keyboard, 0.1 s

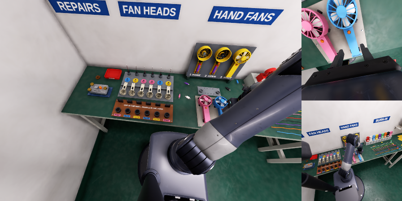R 499 645 290, 0 100 0, 99 0 -12, 54. Base. Camera 743, 0 87 50, 100 0 0

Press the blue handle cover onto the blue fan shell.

> a5 r16 w6 z27
